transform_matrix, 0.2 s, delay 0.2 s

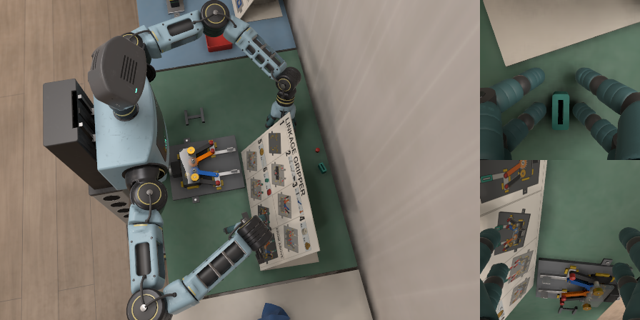R 322 -323 146, -4 26 -96, -99 -17 0, 103, tips 19 -60 131, 19 59 131, -19 60 131, -19 -60 131. L 507 27 27, -15 -39 -91, -94 35 0, 26, tips 19 21 131, 19 -21 131, -19 -21 131, -19 21 131. Base. Camera 275 -578 1371, 5 36 -93, 98 -18 -2
right matrix: 0.163 -0.986 -0.042 0.322 -0.951 -0.168 0.260 -0.323 -0.263 -0.002 -0.965 0.146; gripper: 0.103; thumb: 0.019 -0.060 0.131; index: 0.019 0.059 0.131; middle: -0.019 0.060 0.131; ring: -0.019 -0.060 0.131
left matrix: -0.320 -0.936 -0.149 0.507 -0.848 0.353 -0.395 0.027 0.422 0.000 -0.907 0.027; gripper: 0.026; thumb: 0.019 0.021 0.131; index: 0.019 -0.021 0.131; middle: -0.019 -0.021 0.131; ring: -0.019 0.021 0.131
base: 0.000 0.000 0.000

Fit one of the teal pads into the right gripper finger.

right index: 0.019 0.060 0.131
left gripper: 0.010; thumb: 0.019 0.013 0.132; index: 0.019 -0.014 0.131; middle: -0.019 -0.012 0.131; ring: -0.019 0.014 0.131
